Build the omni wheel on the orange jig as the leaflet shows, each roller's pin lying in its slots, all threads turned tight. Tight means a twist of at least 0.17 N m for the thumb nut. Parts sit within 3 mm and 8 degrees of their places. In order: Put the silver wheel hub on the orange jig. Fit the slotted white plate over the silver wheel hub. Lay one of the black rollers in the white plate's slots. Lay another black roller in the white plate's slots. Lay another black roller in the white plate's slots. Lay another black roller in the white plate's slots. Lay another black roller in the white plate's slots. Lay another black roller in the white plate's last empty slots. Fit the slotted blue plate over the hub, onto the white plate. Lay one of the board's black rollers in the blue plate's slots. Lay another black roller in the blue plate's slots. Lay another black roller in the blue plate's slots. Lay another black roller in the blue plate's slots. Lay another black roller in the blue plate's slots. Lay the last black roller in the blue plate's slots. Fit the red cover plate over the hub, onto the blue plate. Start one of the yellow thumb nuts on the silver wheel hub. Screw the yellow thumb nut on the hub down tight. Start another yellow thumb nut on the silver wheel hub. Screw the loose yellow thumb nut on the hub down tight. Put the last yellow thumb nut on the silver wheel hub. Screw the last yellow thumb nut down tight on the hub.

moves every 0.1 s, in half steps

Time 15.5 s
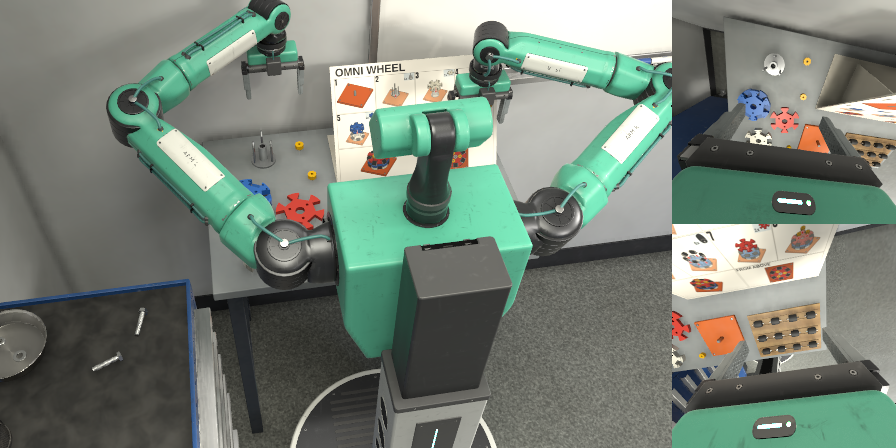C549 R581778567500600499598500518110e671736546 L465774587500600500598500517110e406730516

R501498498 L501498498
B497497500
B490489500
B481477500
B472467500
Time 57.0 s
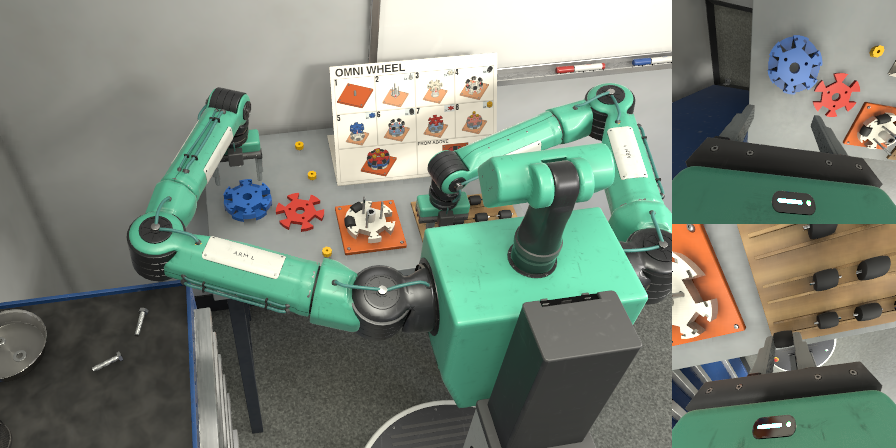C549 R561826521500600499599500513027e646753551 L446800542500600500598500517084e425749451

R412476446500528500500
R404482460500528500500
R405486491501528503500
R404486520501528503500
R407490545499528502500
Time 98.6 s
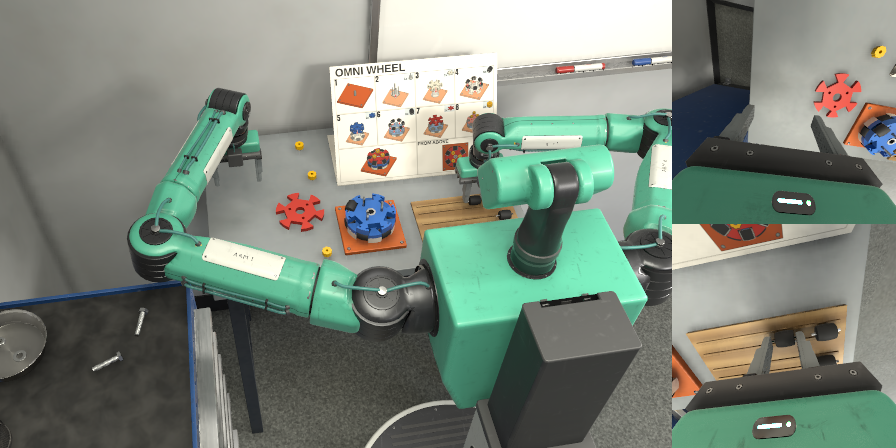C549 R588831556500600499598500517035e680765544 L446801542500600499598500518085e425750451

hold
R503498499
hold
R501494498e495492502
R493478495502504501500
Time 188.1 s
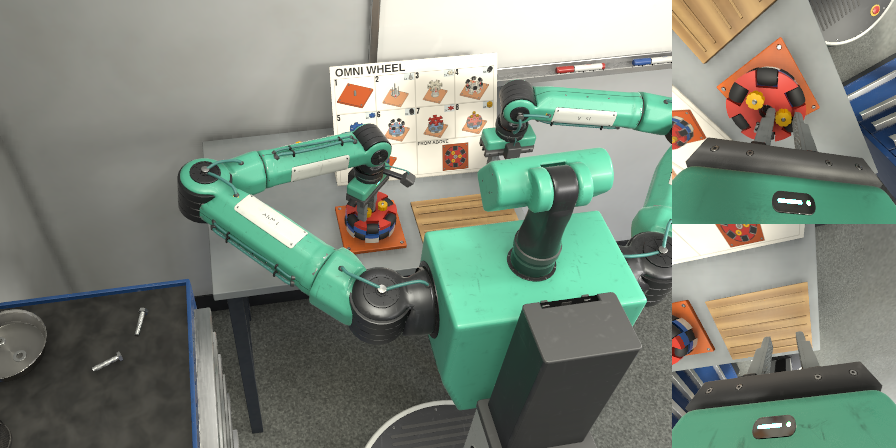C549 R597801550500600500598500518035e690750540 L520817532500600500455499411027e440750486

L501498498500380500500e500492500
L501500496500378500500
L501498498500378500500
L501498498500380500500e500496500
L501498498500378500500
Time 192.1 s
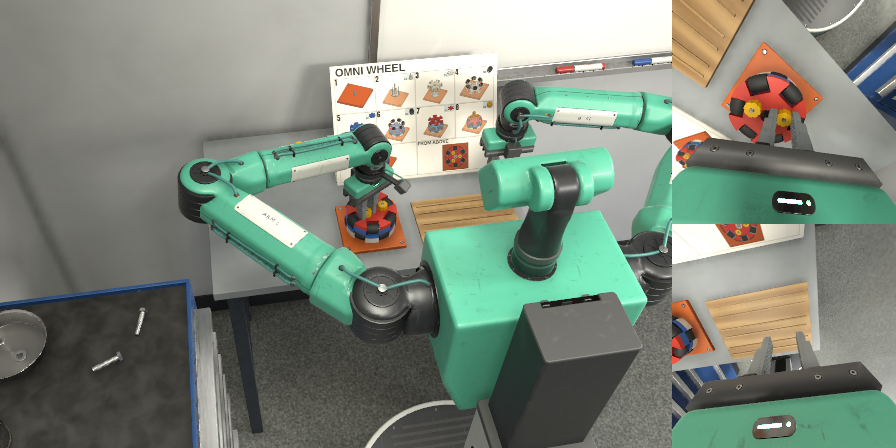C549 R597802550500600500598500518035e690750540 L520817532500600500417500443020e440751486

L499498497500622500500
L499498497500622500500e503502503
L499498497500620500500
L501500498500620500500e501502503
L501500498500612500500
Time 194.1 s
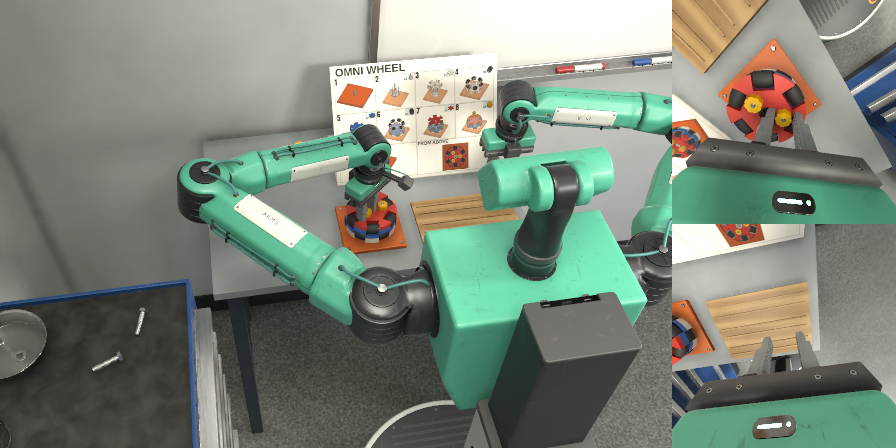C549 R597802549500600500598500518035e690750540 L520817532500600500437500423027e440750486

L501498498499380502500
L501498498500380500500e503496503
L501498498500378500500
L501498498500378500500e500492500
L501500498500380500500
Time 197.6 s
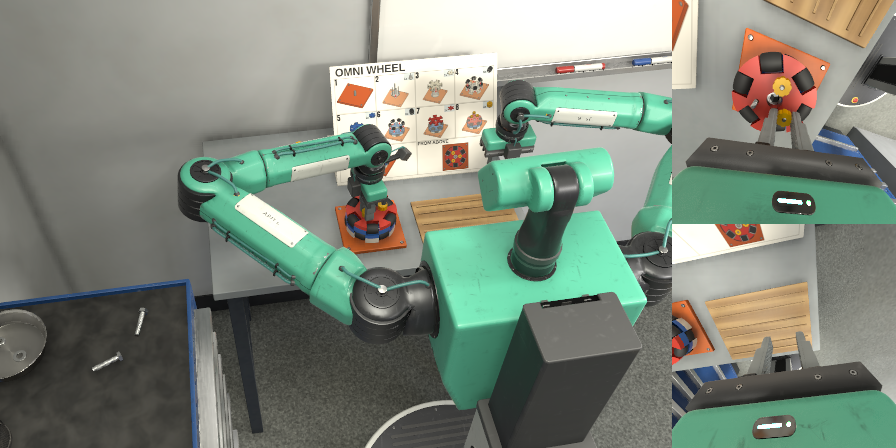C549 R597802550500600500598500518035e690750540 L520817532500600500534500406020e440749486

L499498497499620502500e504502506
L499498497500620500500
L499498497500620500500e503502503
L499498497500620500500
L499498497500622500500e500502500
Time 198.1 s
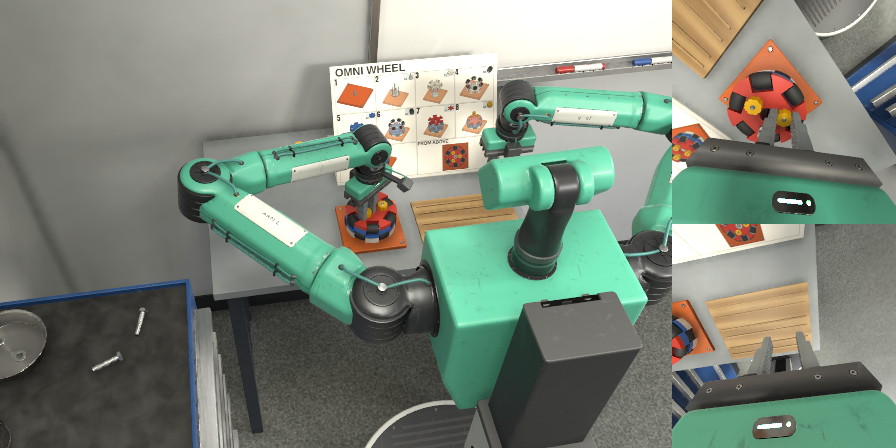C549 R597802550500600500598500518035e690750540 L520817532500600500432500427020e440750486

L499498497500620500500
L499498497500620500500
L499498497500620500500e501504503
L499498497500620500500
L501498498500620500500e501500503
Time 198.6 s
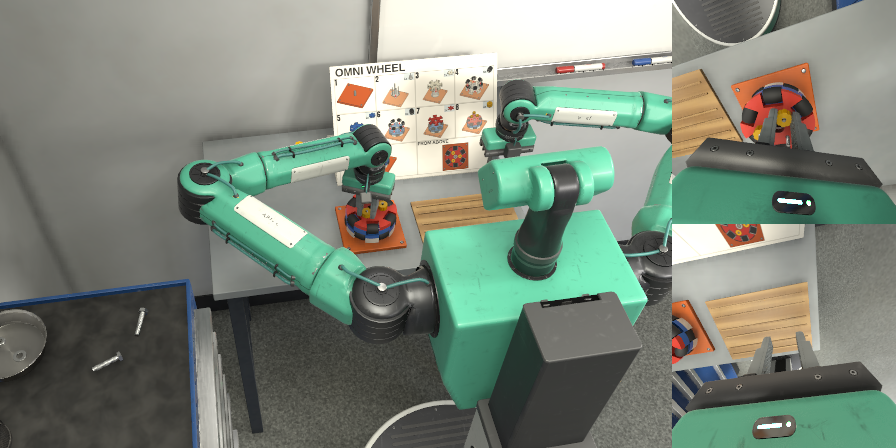C549 R597802550500600500598500518035e690750540 L520817532500600500407500538020e440751486

L501498498500612500500
L501498498500572500500
L499498497500528500500
hold
hold
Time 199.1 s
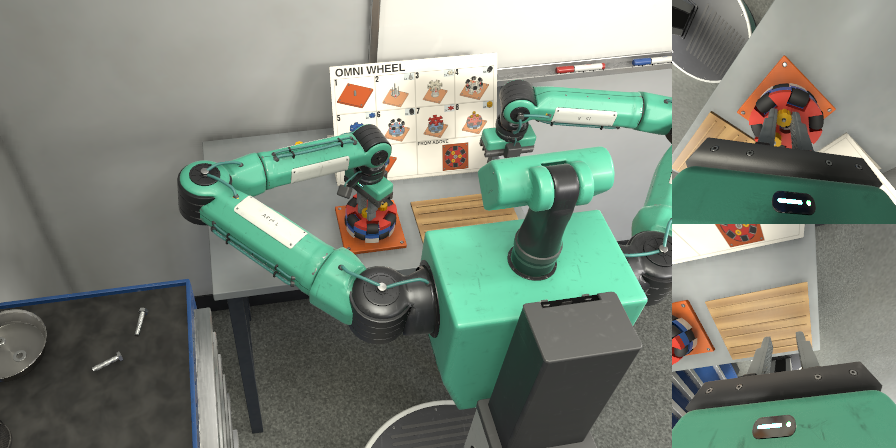C549 R597802550500600500598500518035e690750540 L520817532500600500432500573020e440752486

L501498498500472500510
L501498498500440500507e505492504
L501498498500410500500
L501498498500390500500
L501498498500382500500
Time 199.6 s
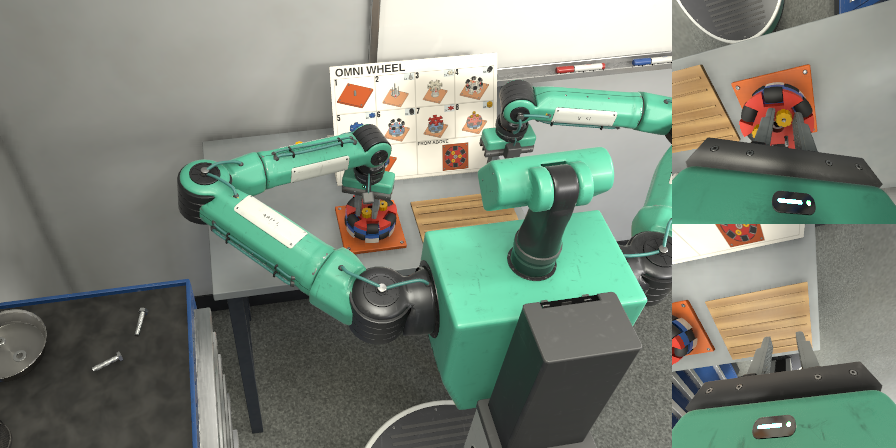C549 R597802550500600500598500518035e690750540 L520817532500600500401500511027e440751486

L501498498500378500500e503498503
L501498498500378500500
L501498498500380500500e502492501
L501500498499380502500
L501498498499378502500
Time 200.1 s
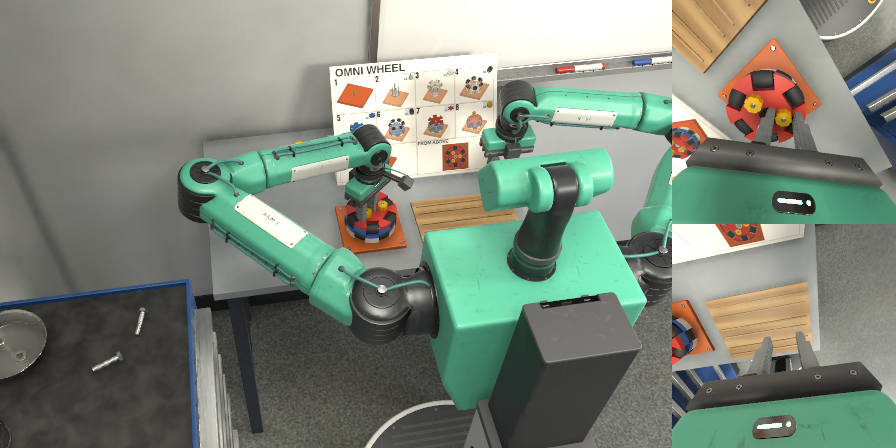C549 R597802550500600500598500518035e690751539 L520817532500600500446500416027e440750486

L501498498500378500500e503498503
L501498498502378501500
L501498498502378501500e505494504
L501500496500380500500
L501498498500380500500
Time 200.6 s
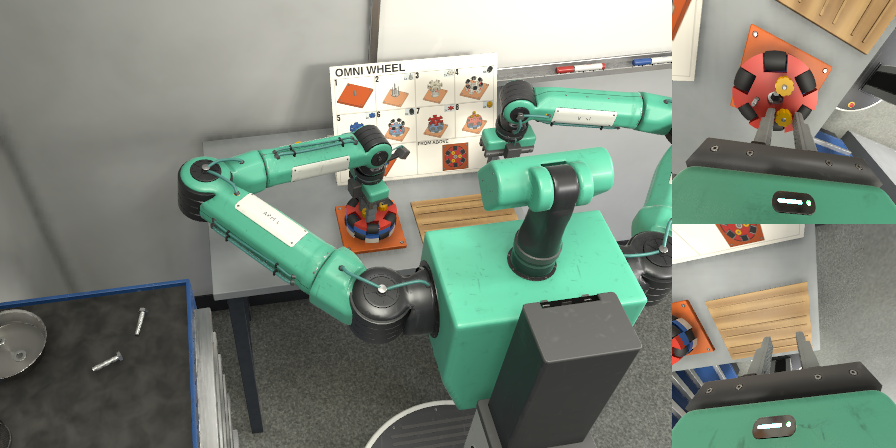C549 R597802550500600500598500518035e690750540 L520817532500600500551500414027e440749486

L499498497500378500500e500494500
L501498498500380500500
L501498498500378500500
L501498498500378500500e503500503
L501498498500378500500
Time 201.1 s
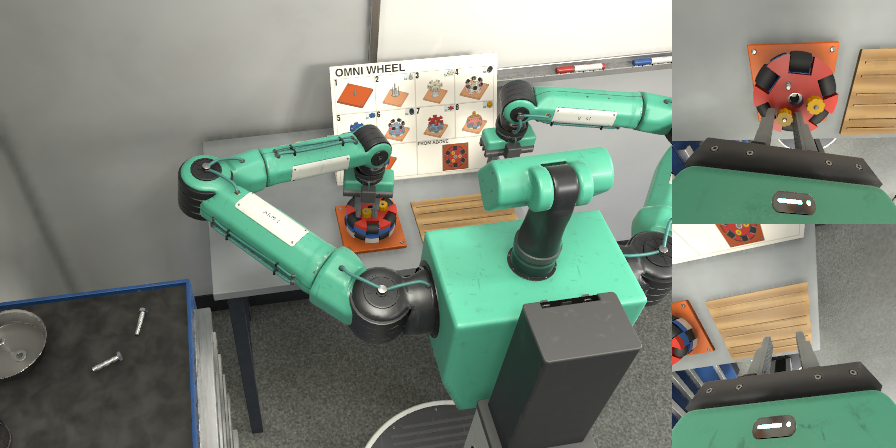C549 R597802550500600500598500518035e690750540 L520817532499600500600501508027e441748486

L501498498501380498500e504494501
L501498498501380498500
L501498498500378500500
L501498498500378500500e505496504
L501498498500378500500
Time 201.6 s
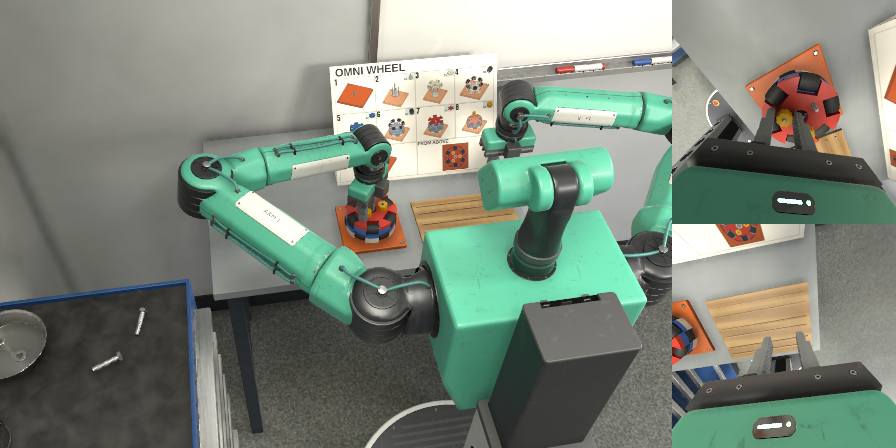C549 R597802550500600500598500518035e690750540 L520817532500600500538500593027e441747486

L501498498500388500500
L501498498500428500500e505496504
L501498498502472501500
hold
hold
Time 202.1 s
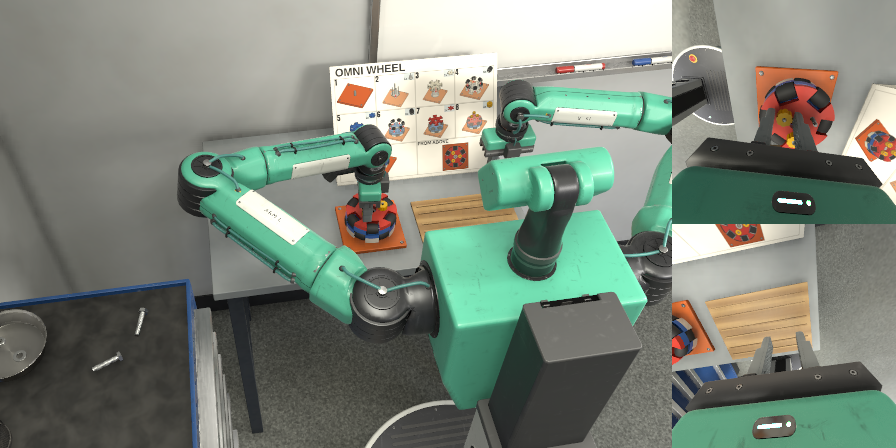C549 R597802550500600500598500518035e690750540 L520817532500600500495500600027e441746486

L501500498500534500489
L501500498500570500500
L501500496500596500500e503504503
L501500496500612500500
L501500496500620500494
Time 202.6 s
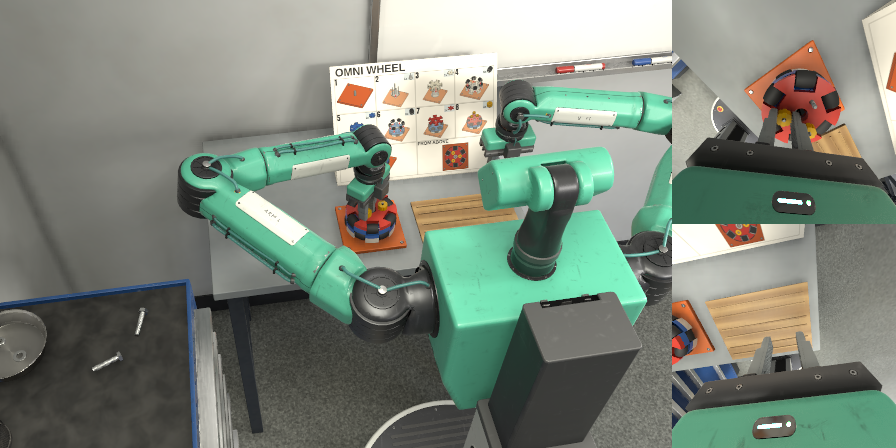C549 R597802550500600500598500518035e690750540 L520817532500600501564500576020e441747486

L500500496500622500500e503508503
L500500496500620500500
L500500496499620502500
L500500496499622502500e501502503
L500500496500622500500
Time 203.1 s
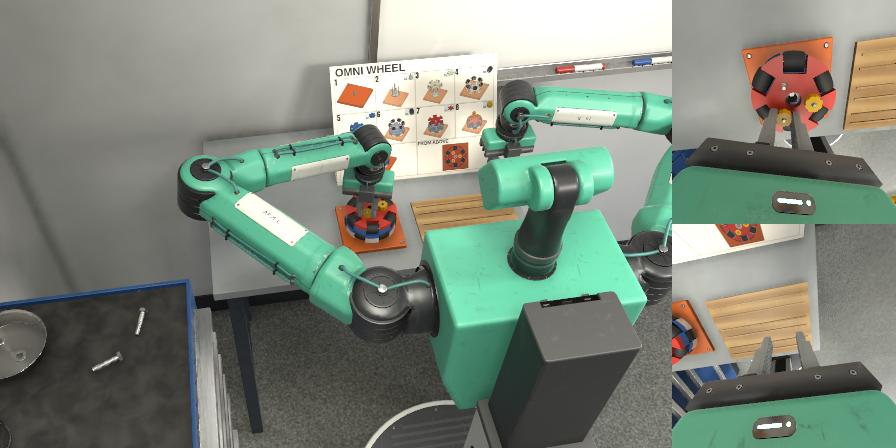C549 R597802550500600500598500518035e690750540 L520817532500600500597500477020e440748486

L500500496499620502500
L500500496499620502500e504504506
L500500496500620500500
L500500496500620500500
L500500496500622500500e503502503
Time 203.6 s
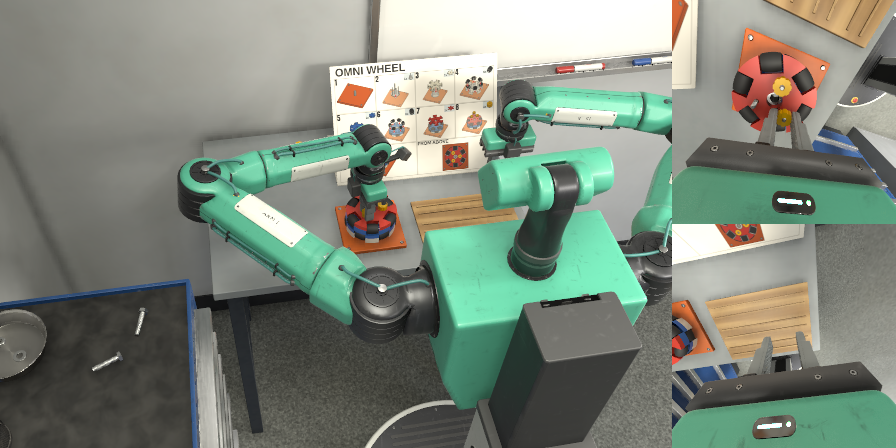C549 R597802550500600500598500518035e690750540 L520817532500600500524500403020e440750486

L499500497500622500500
L499500497499620502500
L499500497500620500500e503504503
L499500497500620500500
L499500497500620500500
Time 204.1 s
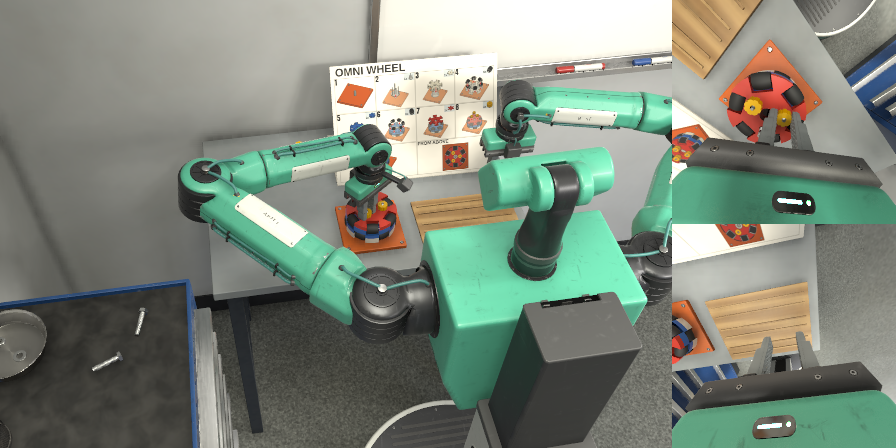C549 R597802550500600500598500518035e690750540 L520817532500600500424500435020e440750486

L499500497500620500500e503504503
L499500497500620500500
L499500497500622500500
L499500497500620500500e498504499
L499500497500620500500
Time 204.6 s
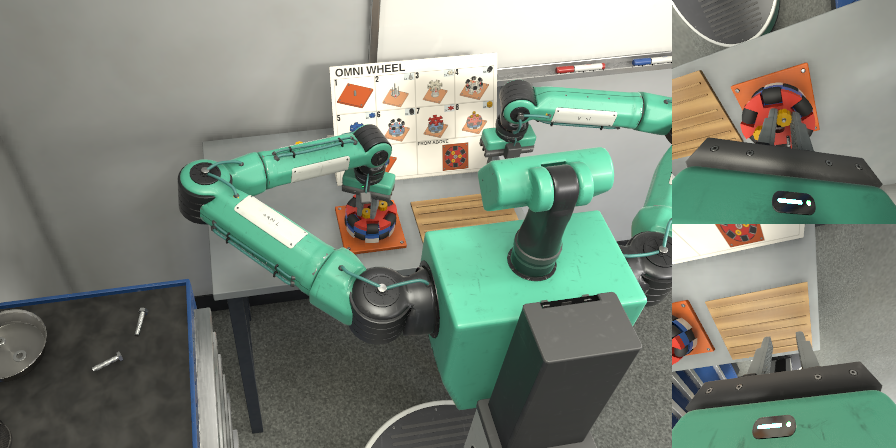C549 R597802550500600500598500518035e690750540 L520817532500600500408500538020e440751486

L499500497500612500500
L499500497500572500500
L501500498500528500500e501496503
hold
hold
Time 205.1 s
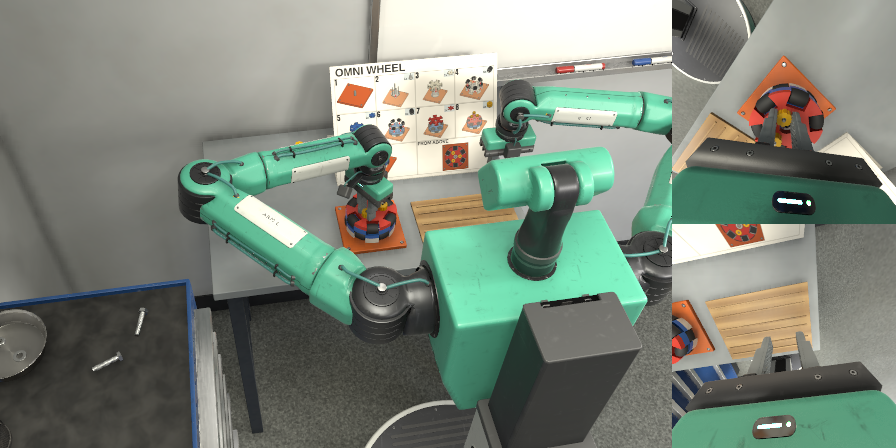C549 R597802549500600500598500518035e690750540 L520817532499600500433500574020e440751486

hold
hold
L499500497500472500510
L499500497500440500507
L501498498500410500500
L501496498500392500500e500496500
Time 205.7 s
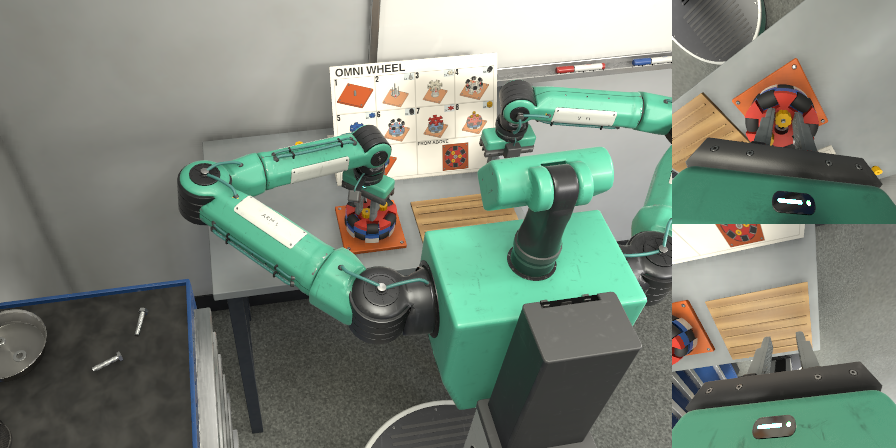C549 R597802550500600500598500518035e690750540 L520818532500600500410500543027e440752486

L501498498500382500500
L501498498500380500500e505496504
L503498499500380500500
L501498498502380501500e505496504
L501500498500378500500
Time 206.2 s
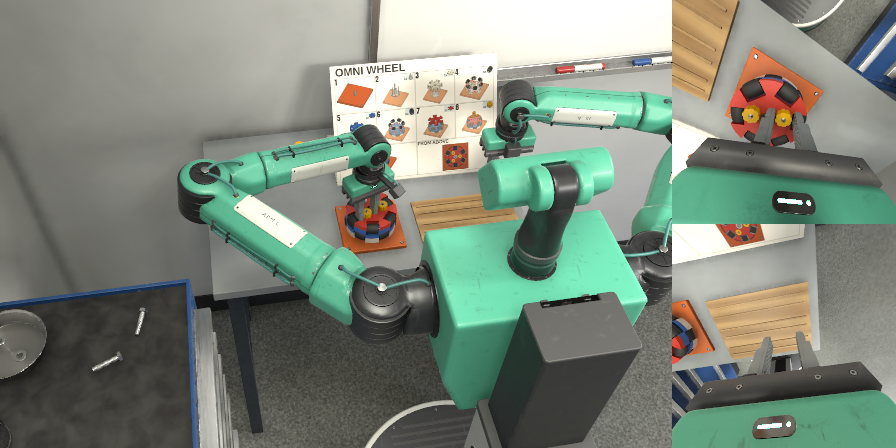C549 R597802550500600500598500518035e690750540 L520818532500600500420500440027e440750486

L501498498500378500500e505498504
L501498498499380502500
L501498498499380502500e501494503
L501498498500380500500
L501498498500380500500e500496500
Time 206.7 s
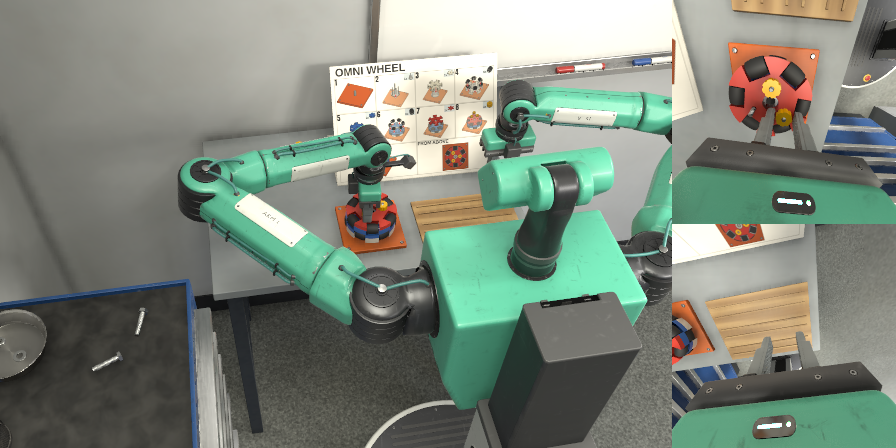C549 R597802550500600500598500518035e690750540 L520817532500600500517500402027e440750486

L501498498500378500500
L501498498500380500500
L501498498500380500500e505496504
L501500498500380500500
L501498498500378500500e505496504
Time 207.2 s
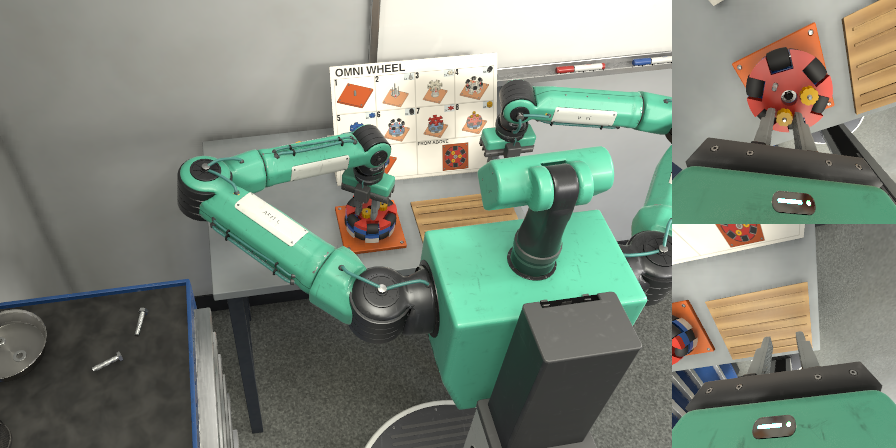C549 R597801550500600500598500518035e690750540 L520817532500600500596500471027e440749486

L501498498500378500500
L501498498500380500500e502494501
L501498498500380500500
L501498498500380500500
L501498498500380500500e505494504
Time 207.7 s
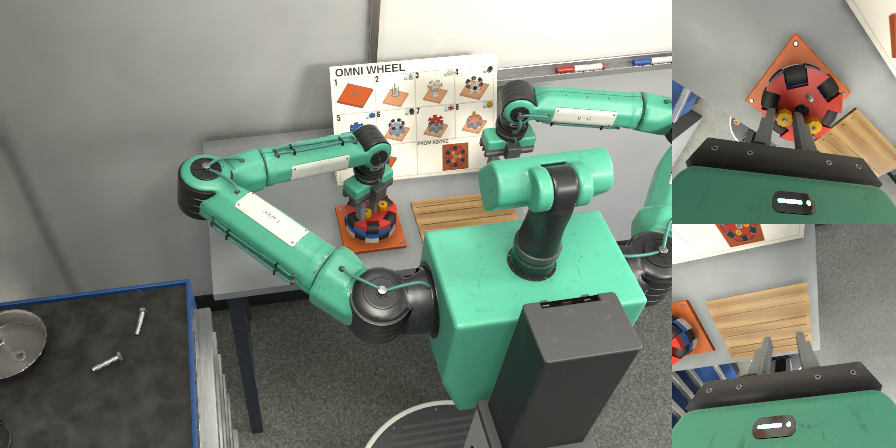C549 R597802550500600500598500518035e690750540 L520817532500600500569500573027e440748486

L501500498500380500500
L501498498500386500500
L501498498500428500500
L501498498500474500500
hold
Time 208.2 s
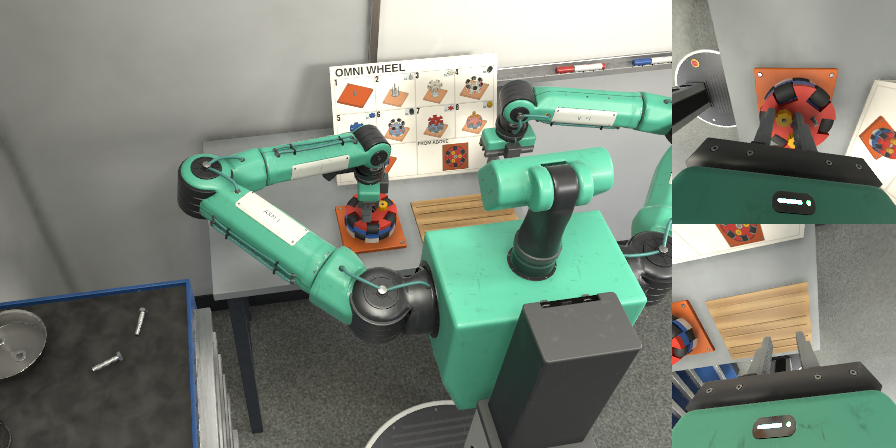C549 R597802550500600500598500518035e690750540 L520817532500600500499500600027e441747486

hold
L501498498502532501482e505498504
L501498498502564501500
L501498498500590500500
L501498496500606500500e503502503
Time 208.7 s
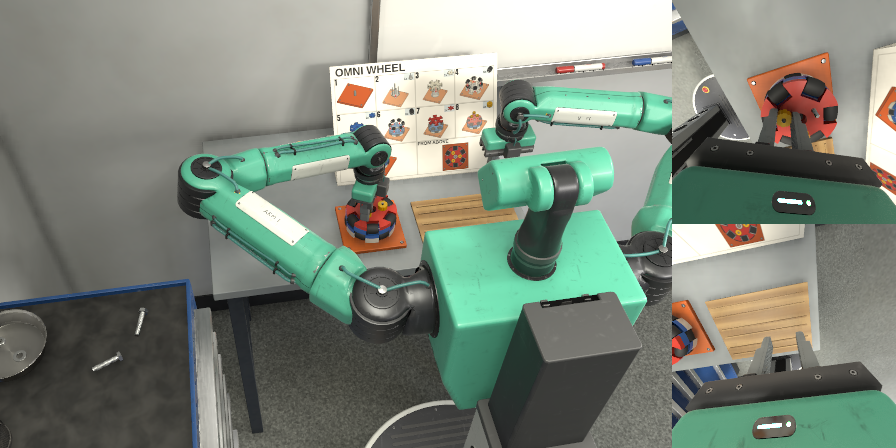C549 R597802550500600500598500518035e690750540 L520818532500600500539500592020e441748486

L501498496500612500500
L501498496500614500500
L500498496500614500500e500504500
L500498496500614500500
L500498496499614502500
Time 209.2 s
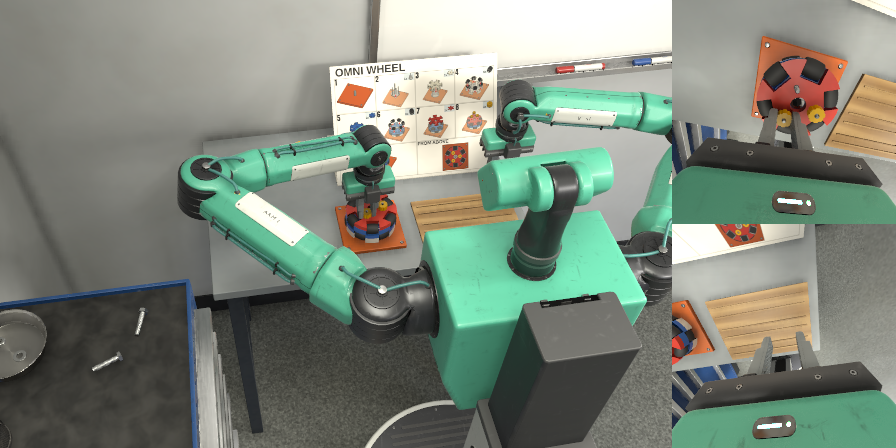C549 R597802550500600500598500518035e690750540 L520818532500600500599500514020e440748486

L500498496499614502500e504502506
L500498496500614500500
L500498496500614500500
L500498496499614502500e501500503
L499498497499614502500
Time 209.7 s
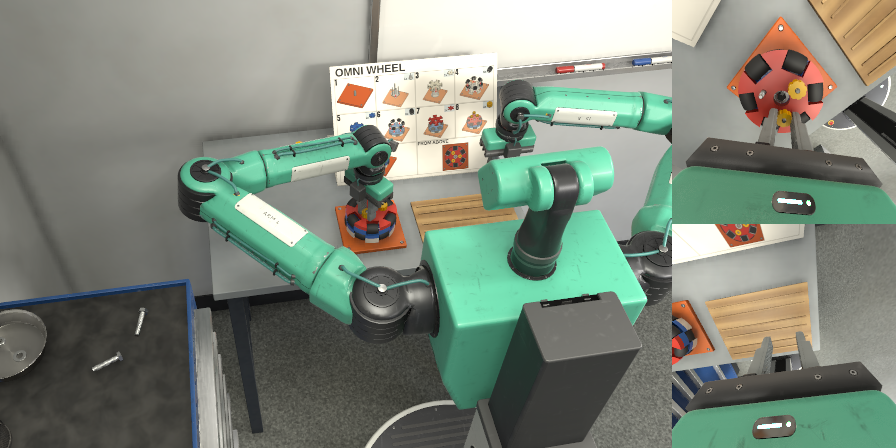C549 R597802550500600500598500518035e690750540 L520818532500600500562500422020e440749486

L499498497499614502500
L499498497500614500500e501504503
L499498497500614500500
L499498497500614500500
L499498497500614500500e503504503
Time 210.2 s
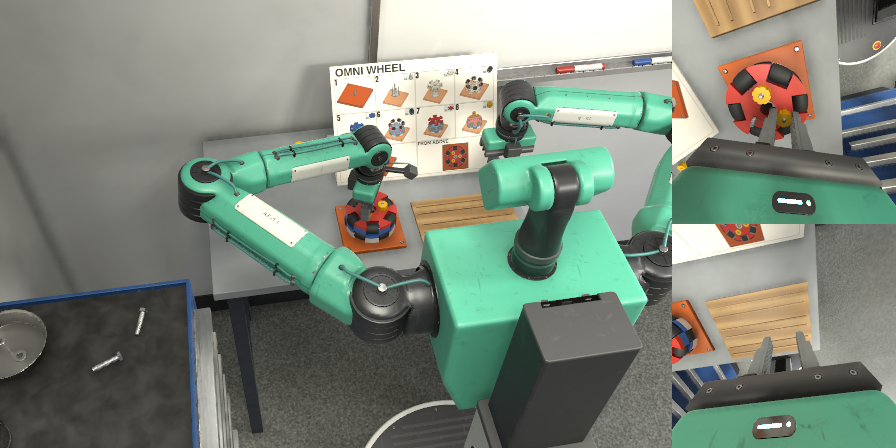C549 R597802550500600500598500518035e690750540 L520818532500600500464500407020e440750486

L499498497500614500500
L499498497500614500500
L499498497500610500500e500500500
L499498497500578500500
L501498498500542500500
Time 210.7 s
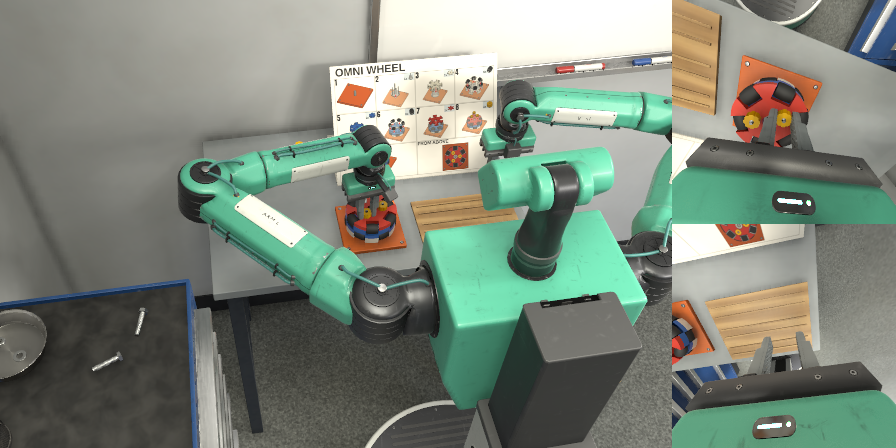C549 R597802550500600500598500518035e690750540 L520818532500600500405500469020e440750486

L501498498500478500500
hold
hold
hold
hold
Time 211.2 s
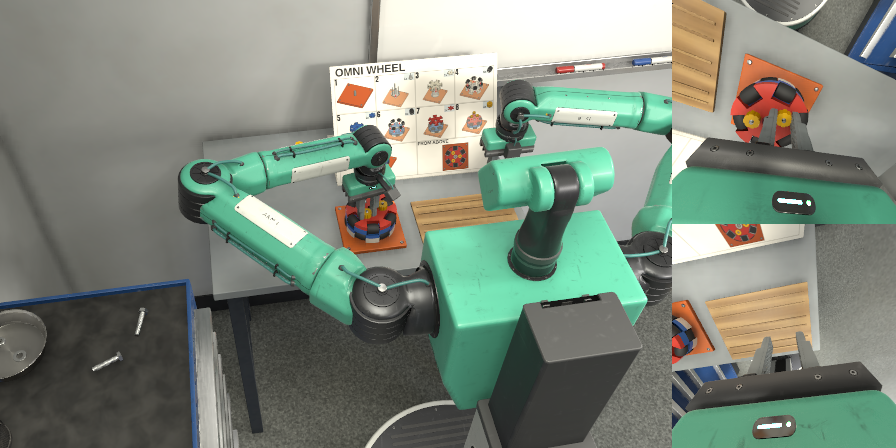C549 R597802550500600500598500518035e690750540 L520818532500600500407500464020e440751486

L498498499500534500500
L498498499500564500500
L501498498500572500500e501500503
L501498496502560501500
L501498496502536501500
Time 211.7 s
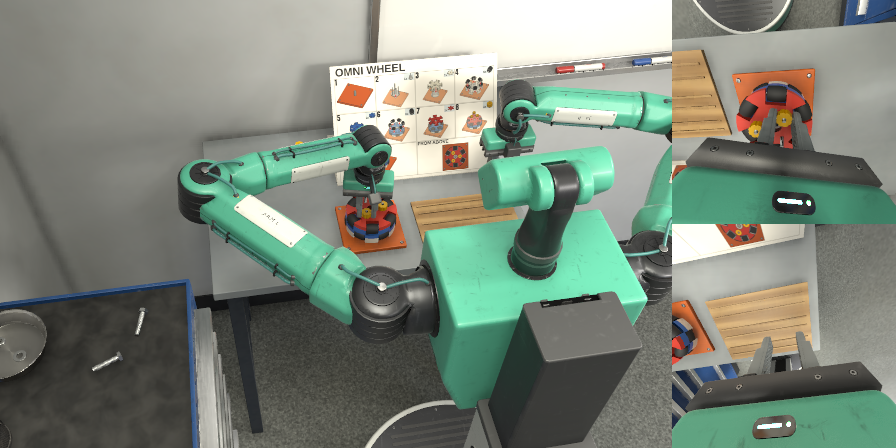C549 R597802550500600500598500518035e690750540 L520818532500600500401500510022e440751486

L501498498500514500500
hold
hold
L501498498500522500500
L501498498500542500500
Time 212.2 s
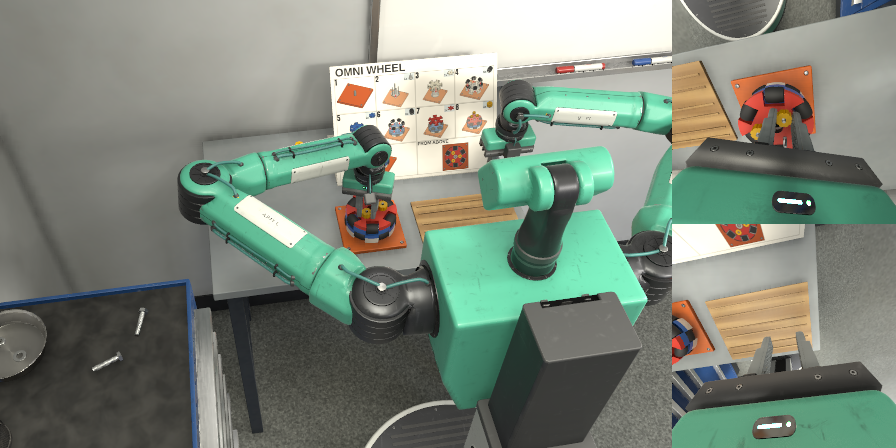C549 R597802550500600500598500518035e690750540 L520818532500600500403500523021e440751486

L501498498500532500500
L501498498500512500500
hold
hold
L501498498500530500500
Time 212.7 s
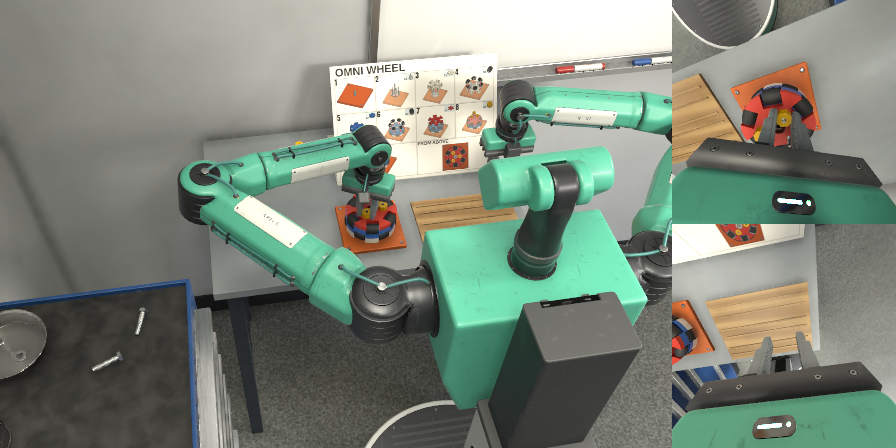C549 R597802550500600500598500518035e690750540 L520818532500600500406500534020e440752486

L501498498500558500500e503498503
L501498498500564500500
L501498498500554500500
L501498498500532500500
hold
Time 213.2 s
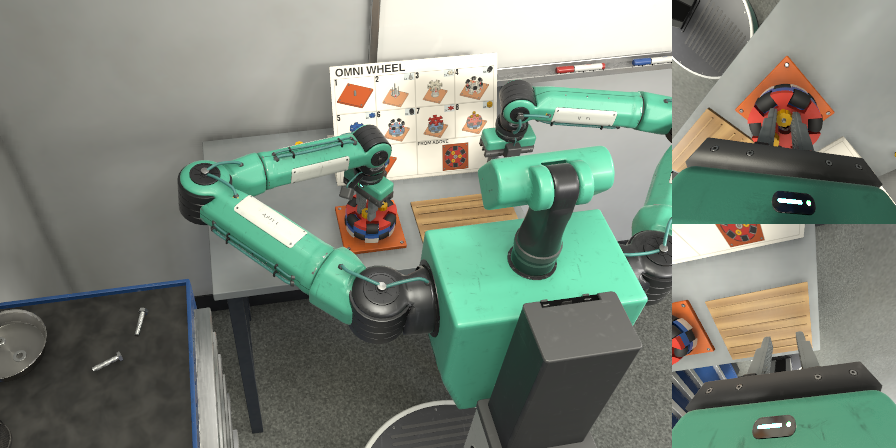C549 R597802550500600500598500518035e690750540 L520818532500600500428500569021e440752486

L501498498500504500500
hold
L501498498500502500514
hold
hold
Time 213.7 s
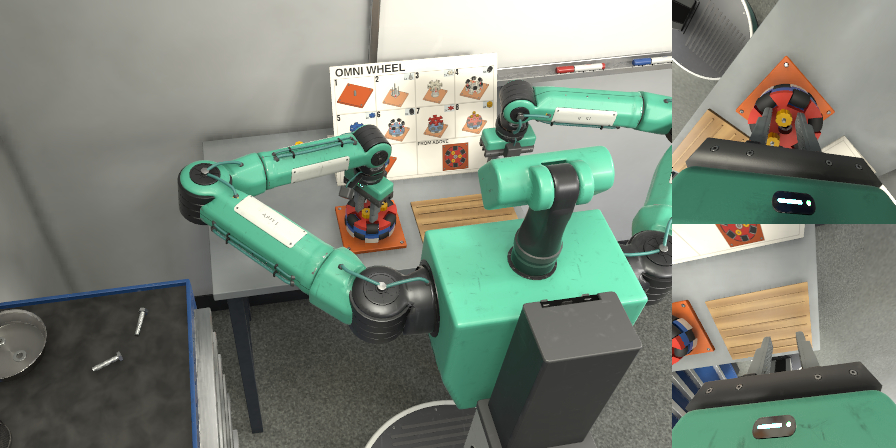C549 R597802550500600500598500518035e690750540 L520818532500600500429500570035e440752486

hold
L501496498
L501480498500498500500
L499462502502490501500
L487458523503460499500e497476492
L472466545503430497500
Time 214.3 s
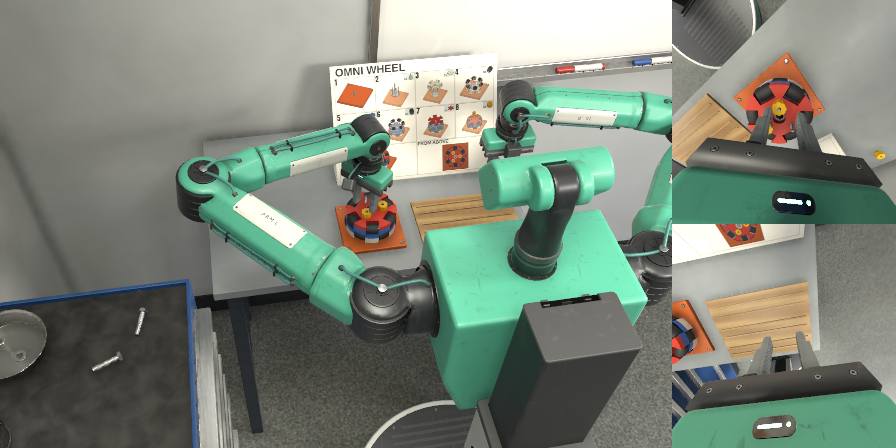C549 R597802549500600500598500518035e690750540 L519812534500600501420499561035e440749486

L461480560503416497500
L459492566506412496500
L459500566506410496500e501504503
L459504566504410495500e507500509
L460506568504412495500e508500512
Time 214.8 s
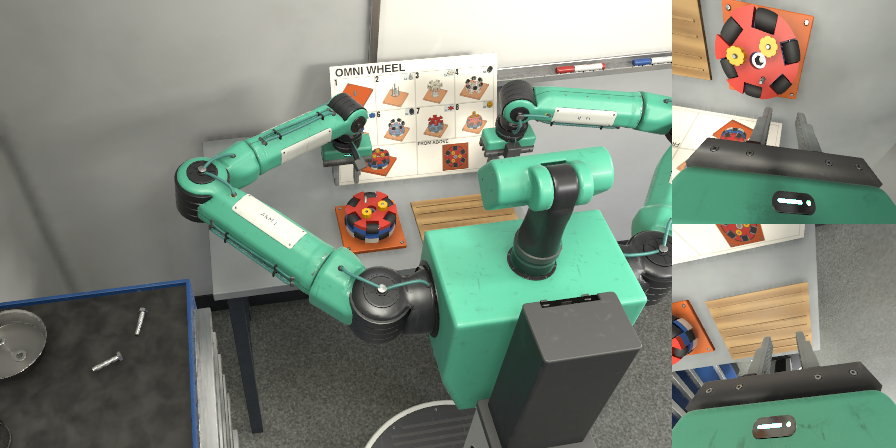C549 R597802550500600500598500518035e690750540 L507810553502600505403503476035e440748485

L460506568505412493500
L459508566503412493500
L459510566504412491500
L461510566504412491500e512506518
L461510566502412490500e515506521
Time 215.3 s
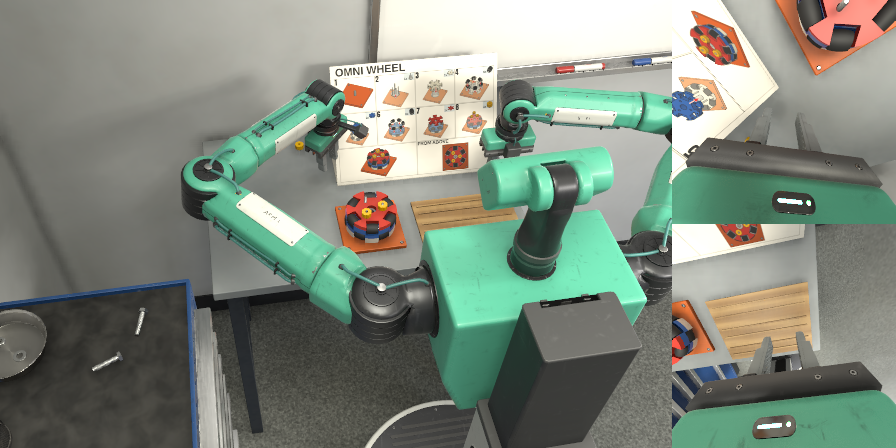C549 R597802550500600500598500518035e690750540 L496813571504599510451510413035e442750488

L461510566502412490500e518506524
L461514566503412488500e518512524
L459516566503412488500e521514528
L461518566501412487500e526514532
L464520565501412487500
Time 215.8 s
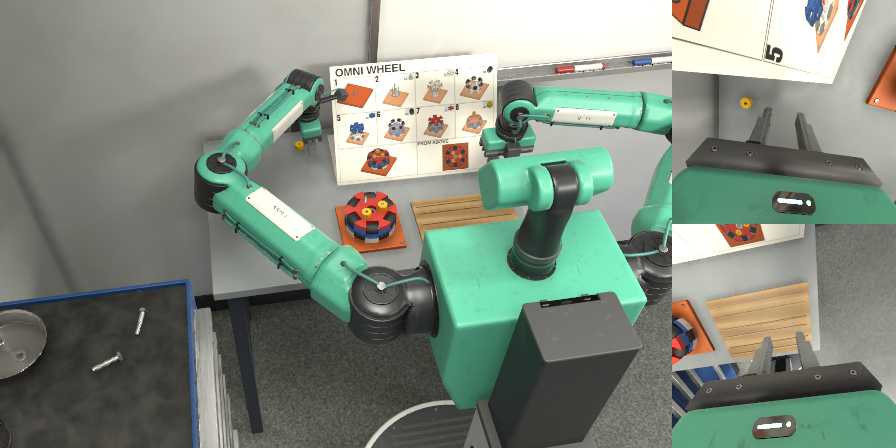C549 R597801550500600500598500518035e690750540 L485817589506599514531512405035e446753495

L464522563501412486500
L465530561500412485500
L470534561500412483500e538528539
L479542548500420485500e536524534
L487542534501432487500
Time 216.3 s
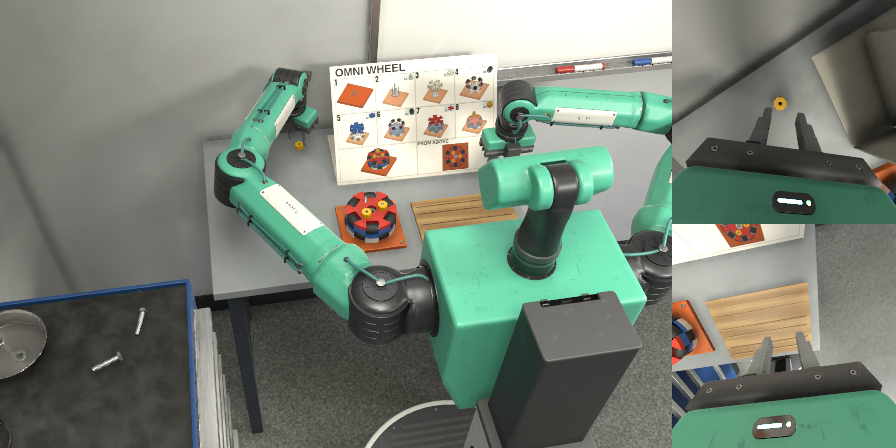C549 R597802550500600500598500518035e690750540 L477827604507598518589502454035e454759503

L495528517501458492500
L500508504
hold
L501498496
L501500498
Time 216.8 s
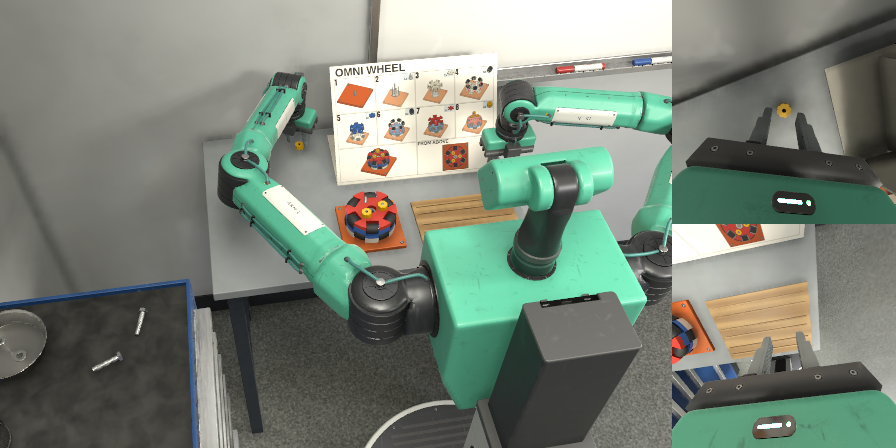C549 R597801549500600500598500518035e690750540 L476830606507598520594500465035e456761504

L501506498
L503514499
L502522501
L503526503
L502516501
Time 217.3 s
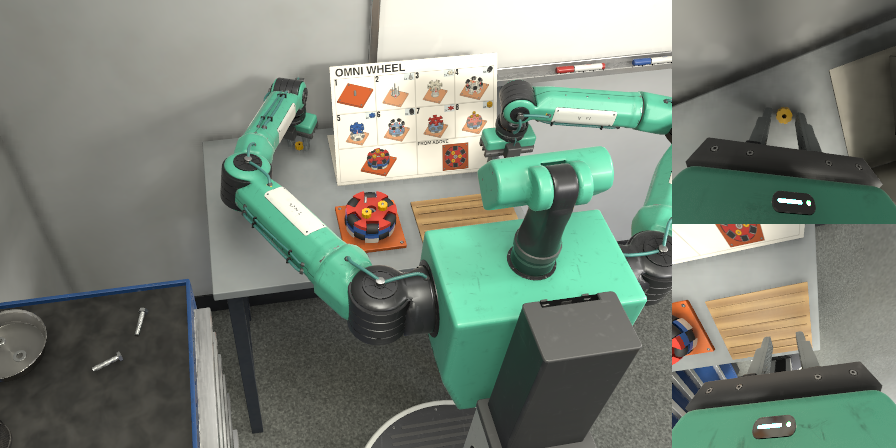C549 R597802550500600500598500518035e690750539 L477834607507598520594500465035e457764505

hold
hold
hold
L501498498
L501498498500498500474
hold
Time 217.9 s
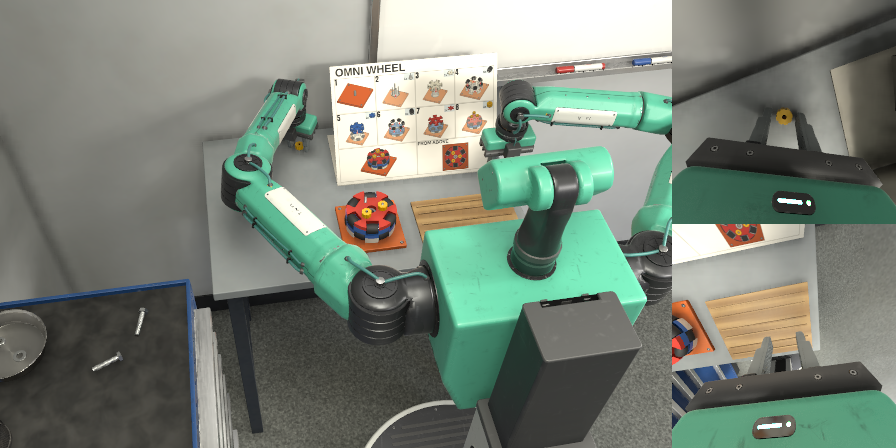C549 R597802550500600500598500518035e690750540 L477835607507598520594500466034e457764505

hold
L501498498
L500484496500498500500
L499462491500492500500
Re497500501 L496432483498482499500e490462492
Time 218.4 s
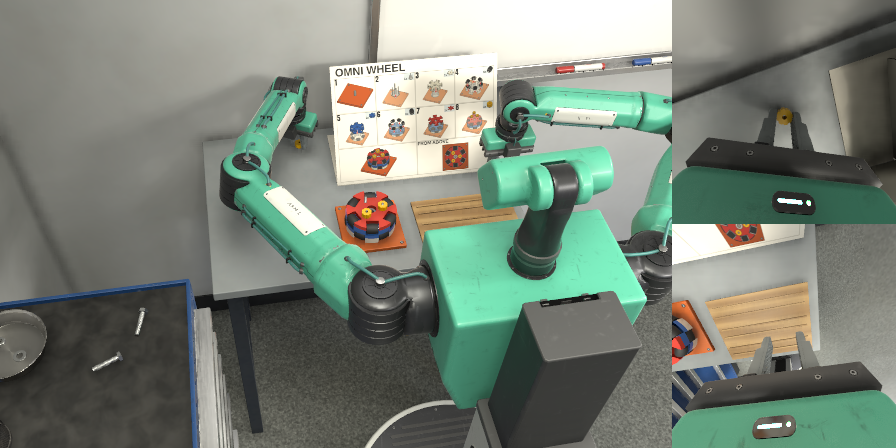C549 R597802550500600500598500518035e690750540 L476832606507598520595500468021e456762505

L495408474497470501500
L507404460496462500500
L529420438496460500500
L547444424496460500500e473458466
L558462413498460499500e473466466
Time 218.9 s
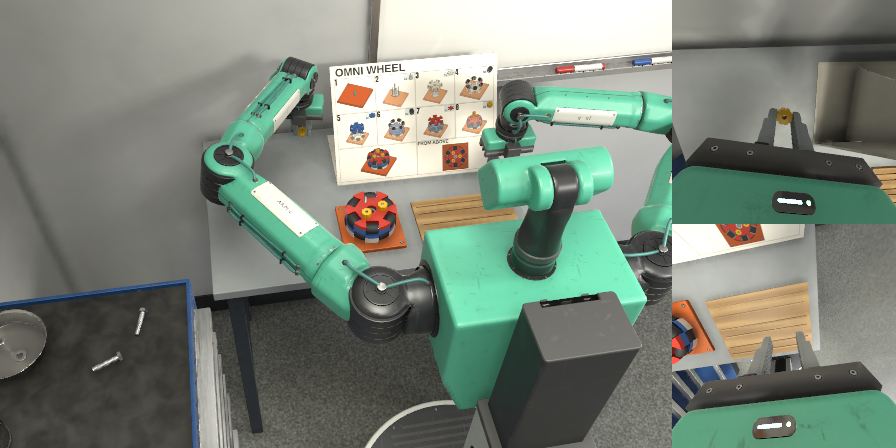C549 R597802550500600500598500518035e690750539 L480813596501598519600500497021e449749497

L564476409498460499500e478472470
L566484410498460499500e487478480
L570490409497458501500e492482486
L570494409497458501500e498482493
L569496411500460500500
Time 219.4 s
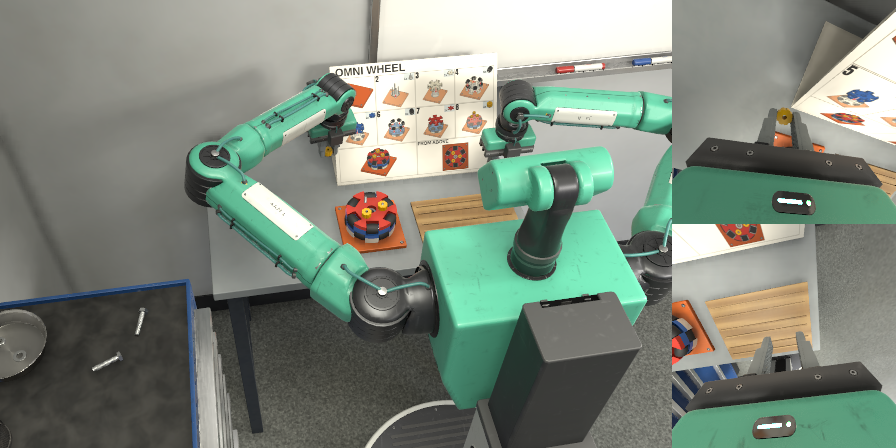C549 R597802550500600500598500518035e690750539 L496808573493598517594501534021e444742490

L570498409500460500500
L570500409500458500500
L570502409502458501500e518484515
L562510419502462501500
L550518434502468501500
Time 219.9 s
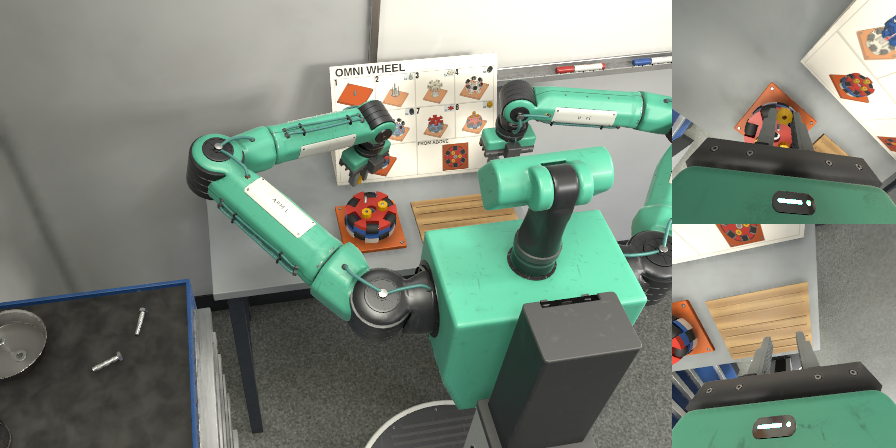C549 R597802550500600500598500518035e690750540 L514808550486598515575500566021e446738491

L532518457500478500500
L515510478
L505502493
hold
hold
L501500498
